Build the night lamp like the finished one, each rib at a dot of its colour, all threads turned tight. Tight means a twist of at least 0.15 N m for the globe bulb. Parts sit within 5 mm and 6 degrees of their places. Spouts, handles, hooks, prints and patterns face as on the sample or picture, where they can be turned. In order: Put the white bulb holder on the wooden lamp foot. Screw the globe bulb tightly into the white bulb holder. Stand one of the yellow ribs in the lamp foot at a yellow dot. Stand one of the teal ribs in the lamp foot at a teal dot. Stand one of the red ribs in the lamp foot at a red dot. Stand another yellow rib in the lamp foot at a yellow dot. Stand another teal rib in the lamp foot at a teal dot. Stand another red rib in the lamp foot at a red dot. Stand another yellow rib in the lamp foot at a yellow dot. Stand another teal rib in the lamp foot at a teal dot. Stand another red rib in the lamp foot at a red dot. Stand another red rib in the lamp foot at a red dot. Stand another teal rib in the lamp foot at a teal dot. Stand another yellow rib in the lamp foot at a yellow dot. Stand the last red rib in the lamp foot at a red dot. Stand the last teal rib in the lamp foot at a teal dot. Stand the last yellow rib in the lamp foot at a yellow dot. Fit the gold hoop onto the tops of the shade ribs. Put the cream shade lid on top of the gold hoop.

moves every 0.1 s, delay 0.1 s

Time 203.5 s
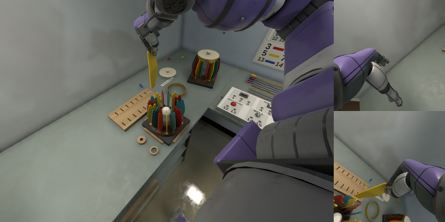C549 R492546356514593533435484574000t515540624i517552625m507545562r490544555e576516330 L387535263500600500565500424096t515512623i521394624m504394625r487393622e391528182 E459549

R533500487498535498500
R530501488498532498500
R526501489498528498500e491485500 Le500499500
R526502489498527498500e495468493
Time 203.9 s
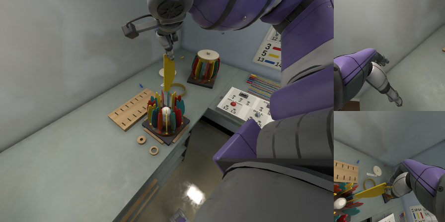C549 R507546350528594521478485596000t515540624i517552625m507545562r490544555e573513331 L387535263500600500565500424096t515512623i521394624m504394625r487393622e391528182 E459549

R529504489498530498500e497459488
R532508489498532499500t505522491e498462486
R529518491499528499500e497478491
R521527493499521499500e496493499
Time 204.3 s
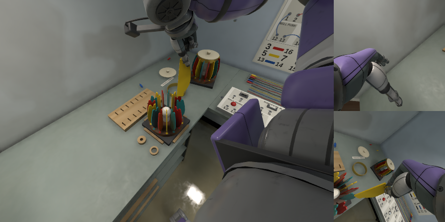C549 R520549345534594505520487597000t515539624i517552625m507545562r490544555e572499327 L387535263500600500565500424096t515512623i521394624m504394625r487393622e391528182 E459549

R513537496499513499500e495512508
R506540498499507500500
R502538499
R500530499
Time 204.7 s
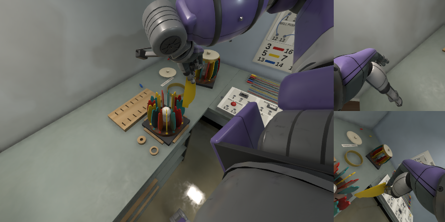C549 R525565343535594498537488592000t515539624i517552625m507545562r490544555e570501328 L387535263500600500565500424096t515512623i521394624m504394625r487393622e391528182 E459549

R500520500
R500512500
R500505500
hold
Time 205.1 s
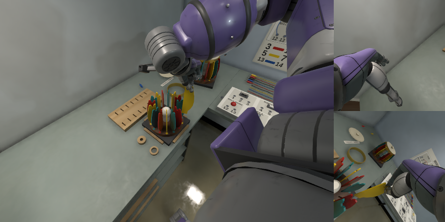C549 R525573343535594498537488592000t515539624i517552625m507545562r490544555e568505331 L387535263500600500565500424096t515512623i521394624m504394625r487393622e391528182 E459549

R500500500
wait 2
R498503500
R497506501
R494512502
